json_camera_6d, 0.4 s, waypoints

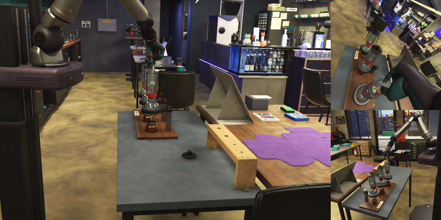R -63 -217 1547, -4 96 28, 40 -24 88, 1, tips 15 35 124, 16 59 125, 7 45 63, -10 43 56, -22 42 51. Base. Camera 544, 3 -97 -26
{"arm": {"position": [-0.063, -0.217, 1.547], "rotation": [-0.915, -0.143, 0.376, 0.401, -0.239, 0.884], "gripper": 0.001, "thumb": [0.015, 0.035, 0.124], "index": [0.016, 0.059, 0.125], "middle": [0.007, 0.045, 0.063], "ring": [-0.010, 0.043, 0.056], "little": [-0.022, 0.042, 0.051]}, "base": [0.000, 0.000, 0.000]}

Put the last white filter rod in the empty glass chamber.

{"arm": {"position": [-0.063, -0.193, 1.554], "rotation": [-0.915, -0.142, 0.376, 0.401, -0.239, 0.884], "gripper": 0.000, "thumb": [0.018, 0.047, 0.120], "index": [0.017, 0.048, 0.121], "middle": [0.007, 0.045, 0.063], "ring": [-0.010, 0.044, 0.056], "little": [-0.022, 0.042, 0.050]}, "base": [0.000, 0.000, 0.000]}
